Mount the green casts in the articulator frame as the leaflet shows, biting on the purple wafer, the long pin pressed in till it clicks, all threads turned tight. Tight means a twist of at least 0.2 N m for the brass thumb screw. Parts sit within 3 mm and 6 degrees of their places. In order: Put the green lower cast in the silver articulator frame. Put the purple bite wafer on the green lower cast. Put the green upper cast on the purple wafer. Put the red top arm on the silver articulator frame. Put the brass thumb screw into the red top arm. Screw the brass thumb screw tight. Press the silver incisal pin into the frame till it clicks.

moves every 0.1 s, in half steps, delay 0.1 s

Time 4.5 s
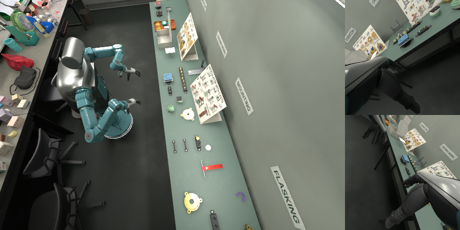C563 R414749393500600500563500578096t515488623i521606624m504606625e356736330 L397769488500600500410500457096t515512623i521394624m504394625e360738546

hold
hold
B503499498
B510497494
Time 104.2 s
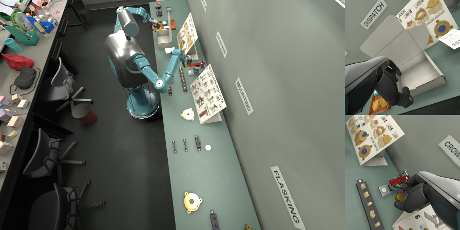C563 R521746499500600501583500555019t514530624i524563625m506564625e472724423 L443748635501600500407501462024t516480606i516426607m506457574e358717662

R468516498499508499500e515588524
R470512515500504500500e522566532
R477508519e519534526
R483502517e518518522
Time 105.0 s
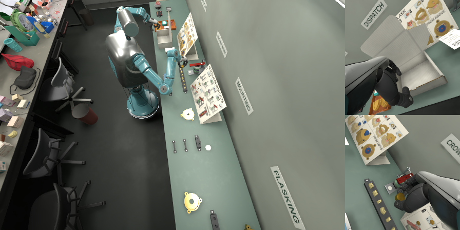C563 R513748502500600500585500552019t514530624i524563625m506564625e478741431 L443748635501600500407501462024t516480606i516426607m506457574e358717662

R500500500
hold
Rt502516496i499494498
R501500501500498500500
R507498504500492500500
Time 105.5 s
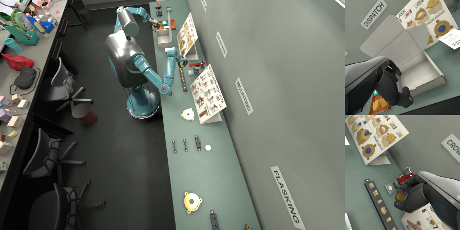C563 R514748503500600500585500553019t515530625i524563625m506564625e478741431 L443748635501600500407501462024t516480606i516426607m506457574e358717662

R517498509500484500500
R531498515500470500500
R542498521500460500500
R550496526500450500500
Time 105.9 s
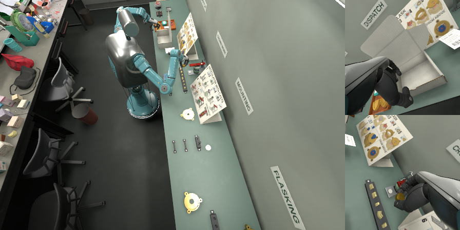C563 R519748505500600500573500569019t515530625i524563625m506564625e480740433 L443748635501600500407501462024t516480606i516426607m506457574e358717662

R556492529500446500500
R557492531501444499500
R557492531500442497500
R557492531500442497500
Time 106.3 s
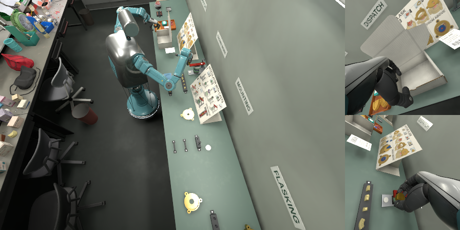C563 R532746512500600500539500592019t515530625i524563625m506564625e489742446 L443748635501600500407501462024t516480606i516426607m506457574e358717662

R557494531499442499500
R557500528499442499500
R556506529500444497500
R549514525500448497500e527458568
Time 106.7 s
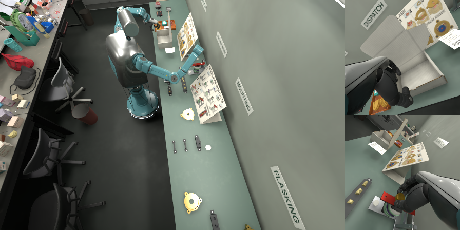C563 R545746519500600500492500600019t515530625i524563625m506564625e498738464 L443748635501600500407501462024t516480606i516426607m506457574e358717662

R539524518499454499500
R525524509499466499500
R511520506499478499500
R504512502501490499500
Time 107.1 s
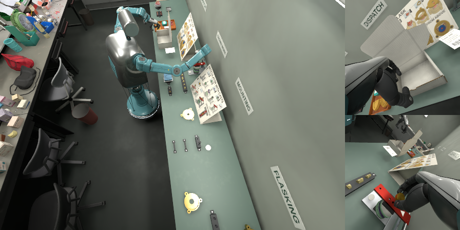C563 R550750521500600500470500596019t515530625i524563625m506564625e502731474 L443748635501600500407501462024t516480606i516426607m506457574e358717662

hold
R501500499499500499500
hold
hold
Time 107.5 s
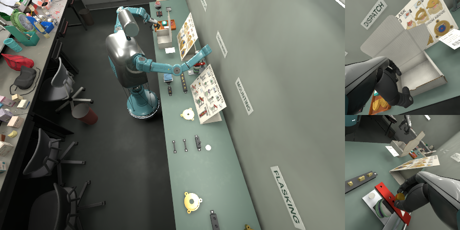C563 R550751521501600499469501595019t515530625i524563625m506564625e502731475 L443748635501600500407501462024t516480606i516426607m506457574e358717662

hold
hold
R500504500
R500508500501500501500
R500510497
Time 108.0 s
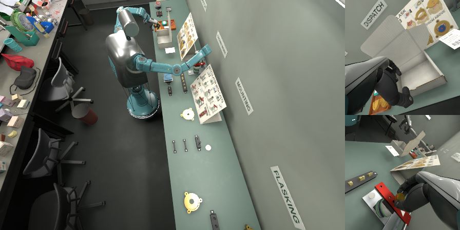C563 R550752521501600500469500595019t515530625i524563625m506564625e502732475 L443748635501600500407501462024t516480606i516426607m506457574e358717662

R500510497
R500510500
R500510500
R500510500
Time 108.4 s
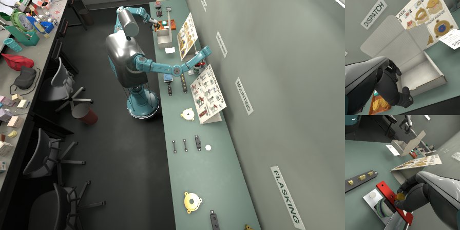C563 R550754521500600500469500595019t515530625i524563625m506564625e501733474 L443748635501600500407501462024t516480606i516426607m506457574e358717662

R500510500
R500510500
R500508500
R500506500
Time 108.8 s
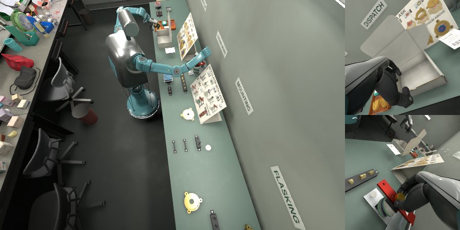C563 R550756521500600500469500595019t515530625i524563625m506564625e501734474 L443748635501600500407501462024t516480606i516426607m506457574e358717662

R500504500
hold
hold
R500502500499516501500t501517495i499493498m500491497
R500502500499534501500t501518494
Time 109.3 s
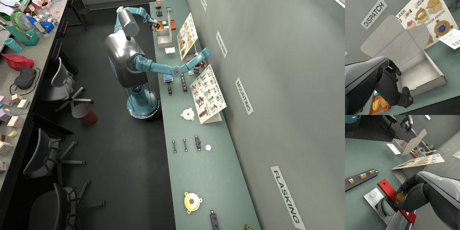C563 R550757521500600500470500596019t515530625i524563625m506564625e501735473 L443748635501600500407501462024t516480606i516426607m506457574e358717662

R499502499500554500500t502518494
R499502499500570500500i499492497m500490496
R499502499501588501500
R499502499501600501500
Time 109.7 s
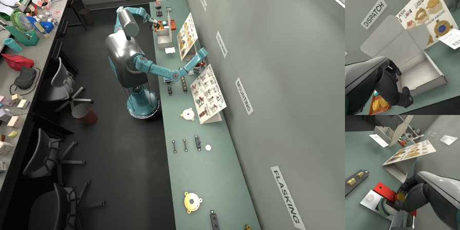C563 R550757521500600499514501599019t514530624i524563625m506565626e497742461 L443748635501600500407501462024t516480606i516426607m506457574e358717662

R497502500500604500500
R497502500500606500500
R497502500500606500500
R497502500500606500500
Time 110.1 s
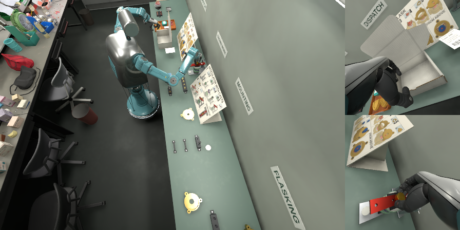C563 R550757521499600500578501562019t514531624i524563625m507566626e494745456 L443748635501600500407501462024t516480606i516426607m506457574e358717662

R499502501500606500500
R497502500500604500500
R497502500500588500500
R497502500500570500500e516480546
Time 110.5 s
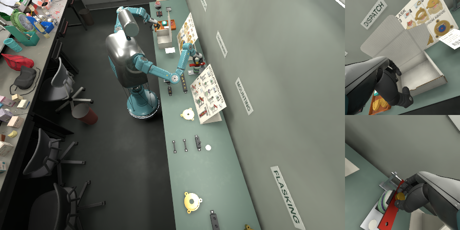C563 R550757521500600501599500485019t515531624i525564625m507566626e497746468 L443748635501600500407501462024t516480606i516426607m506457574e358717662

R497502503499562501500e520436515
R496502501499562501500t502508498i499495499m499494498e523400506
R497504500499564501500t501500500i500499500m500499500e518390513
R496504498499562501500t500499500i500501500m500501500e512404527
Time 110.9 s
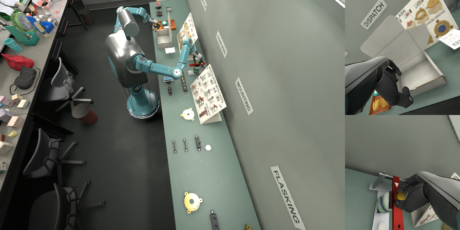C563 R550757522501600501585500448019t515531624i525564625m507566626e501728471 L443748635501600500407501462024t516480606i516426607m506457574e358717662

R497502497500554503500t500498500i500501500m500501500e506428533
R499500499501538501500t500497500i499501500m500501500e502448526
R499496499500506500500t500497500i499502500m500502500e497462500
R499496499500476500500t500494500i499505499m500504499e495472477
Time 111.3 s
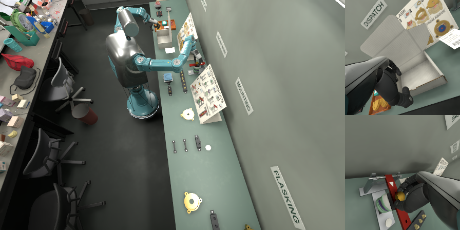C563 R550757521500600501564500423024t515529624i525567626m507568626e502716474 L443748635501600500407501462024t516480606i516426607m506457574e358717662

R499498499500450500500m500503499
R500500497500432500500m500501499
R500498497500418500500i499500500
R499498499501408501500i500499501
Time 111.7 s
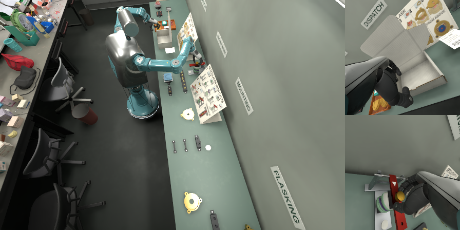C563 R549757521500600500593500462033t515523624i524571625m507571625e499715462 L443748635501600500407501462024t516480606i516426607m506457574e358717662

R500500500501404501500
R501500499500402500500
R500500497500402500500
R500500497503402500500
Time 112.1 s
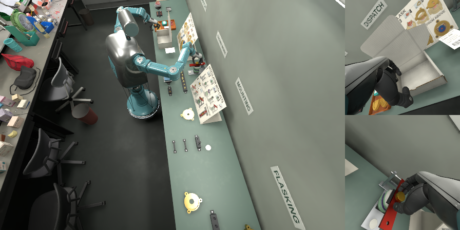C563 R549757521500600499597501524033t515523624i524571626m507571625e493718448 L443748635501600500407501462024t516480606i516426607m506457574e358717662

R501500499503402500500
R504500499501402501500
R503500500501402501500
R503500500501402501500e520500536
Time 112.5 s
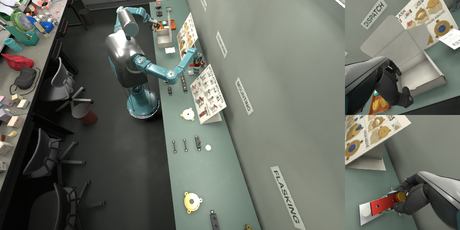C563 R549757520499600499557501582033t515523624i524570626m507571625e493721447 L443748635501600500407501462024t516480606i516426607m506457574e358717662

R501500499500402500500
R501498501501404499500t500502500i500495499m500497500
R500500503501412499500t500504500i500494499m500495500
R500504500500426500500i500494500
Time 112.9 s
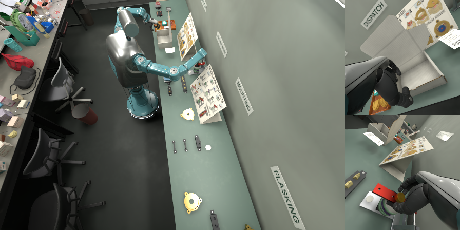C563 R550757521500600500490500599030t515524624i524568625m507570625e499721460 L443748635501600500407501462024t516480606i516426607m506457574e358717662

R500504500499444501500t500504500i500496500m500495500
R500502500497464500500t500503500i500496500m500495500
R500500500499496499500t500501500i500495500m500501500
R500500500499526499500t500499500
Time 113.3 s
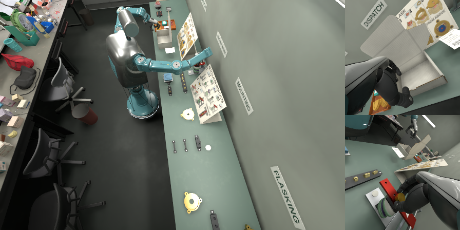C563 R550757521499600500456500590022t515527624i524563625m507565626e501720470 L443748635501600500407501462024t516480606i516426607m506457574e358717662

R500500497499550499500t500504499i499499500m500497499e482504432
R500500497500568500500t501511497i498497498m499493498
R499502499500584500500t502517495i498493497m499490497
R500502500500594500500t502517495i499492497m499489496
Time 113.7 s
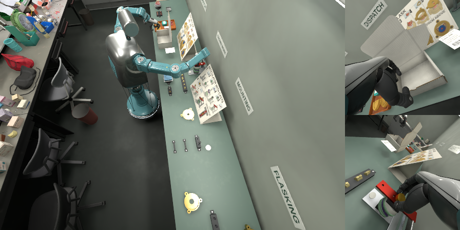C563 R550757521500600499495501600020t515529624i524562625m506566625e497721455 L443748635501600500407501462024t516480606i516426607m506457574e358717662

R501502499500598500500e469488436
R500502497503600500500t501515496
R499502499503600500500
R499502499500598500500
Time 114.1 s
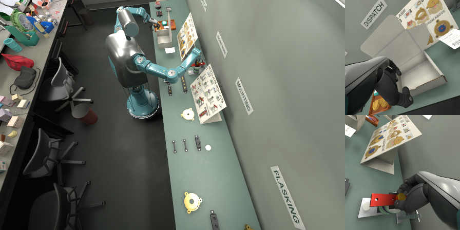C563 R549757521499600500562500579018t515531623i524561625m506566625e492719445 L443748635501600500407501462024t516480606i516426607m506457574e358717662

R499502499500598500500
R499502499500600500500
R499502499500600500500e524484551
R499502499499600499500
